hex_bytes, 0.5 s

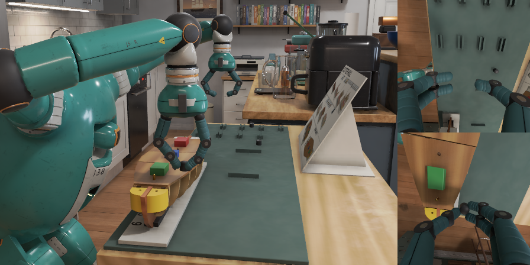R -29 240 784, 1 100 0, 100 -1 4, 9, tips 0 -14 144, 12 15 146, -12 10 145. L 76 220 1471, 0 100 -1, 99 0 -16, 35, tips 0 27 129, 12 -26 131, -12 -25 131. Base. Camera 384, 0 23 97, 100 0 0

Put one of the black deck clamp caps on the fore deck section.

86D5CB77C8057FD835FFF800800800800800800800800800800800800800800800B8B800800800800800800800800800800800800
